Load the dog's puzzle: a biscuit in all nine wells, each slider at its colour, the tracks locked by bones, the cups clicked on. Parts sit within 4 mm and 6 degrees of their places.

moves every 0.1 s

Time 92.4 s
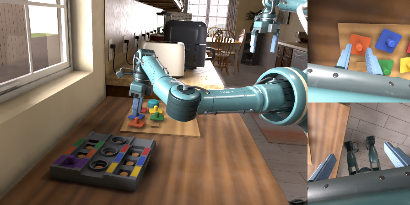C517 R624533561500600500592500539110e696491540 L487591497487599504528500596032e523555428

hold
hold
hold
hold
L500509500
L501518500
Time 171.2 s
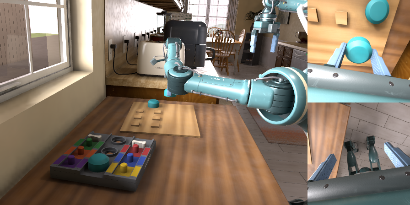C517 R624532561500600500592500539110e696491541 L521582547500600500521500598054e525550478

L478496450
L479500450
L479500450
L478500449
L478500449
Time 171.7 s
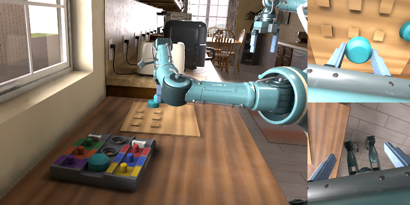C517 R624533561500600500592500539110e696491541 L509582520500600500521500598054e520552451

L478500450
L479500450
L479500450
L478500450
L478500450
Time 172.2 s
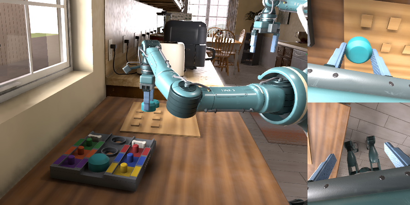C517 R624533561500600500592500539110e696491541 L499582494500600500521500598054e523552427

L478500450
L478499450
L478500449e512503472
L478500449
L478500450
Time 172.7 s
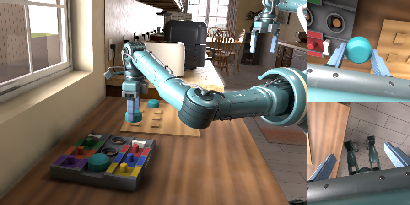C517 R624533561500600500592500539110e695492541 L485582464501600500521499598054e530553410

L479500450499500500500
L479500450e511494484
L478502450e512489485
L480510454e510490487
L482518460
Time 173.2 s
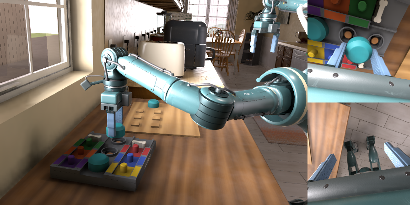C517 R624532561500600500592500539110e696492541 L474585437501600500521500598054e536549402

L488523473
L495523487
L498514496
hold
hold
hold
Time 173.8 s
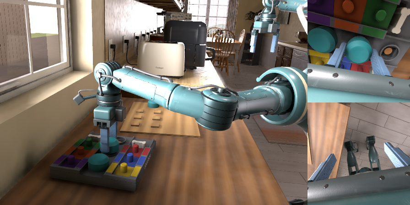C517 R624533561500600500592500539110e696491541 L471592432501600500521500598054e538549399

L500505501
L500510501
L500512500
L500511500
L500512500
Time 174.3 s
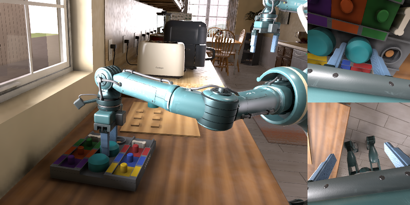C517 R624532561500600500592500539110e696491541 L471596432500600500521500598054e539549399

L500516500
L500517500
hold
hold
L500508500
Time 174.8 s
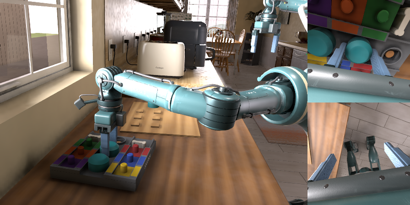C517 R625533561500600500592500539110e696491541 L471596432499600500521500598054e539549399

L500501500
L500499500
hold
hold
hold
L500499500500500500510
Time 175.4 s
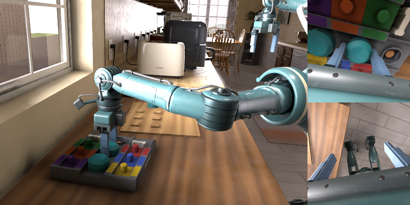C517 R624532561500600500592500539110e696491541 L471596432500600500521500598054e539549399

L500499500500500500508
hold
hold
L500498501
L501486502
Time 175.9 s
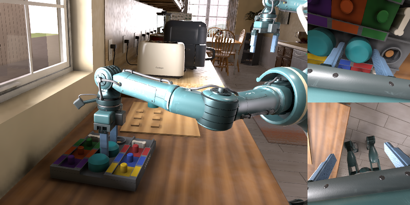C517 R624533561500600500592500539110e696491541 L471595432500600500521500598062e539549399

L502474506500500500507
L505471521
L509475536
L512485547
L513495551
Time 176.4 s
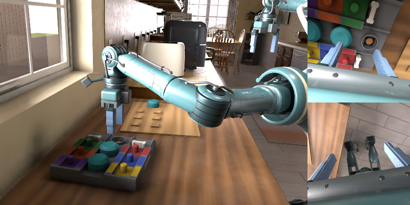C517 R624533561500600500592500539110e696491541 L475583446500600500521500598069e534549404

L513500553
L513501553
L514500553
L514500553
L513500553
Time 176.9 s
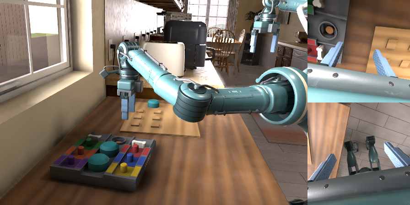C517 R624533561500600500592500539110e696491541 L483582475500600500521500598069e526551419

L513500553
L513500553
L513500554
L513501553e492503542
L513501553e495501543
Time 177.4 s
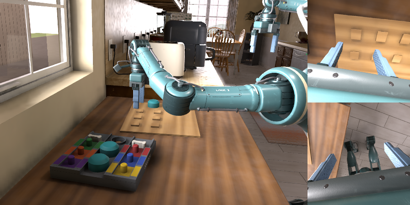C517 R624532561500600500592500539110e696491541 L490583505500600500521500598069e520554441

L513500553e498500545
L514500553e501499547
L513500553
L513500553
L513501553
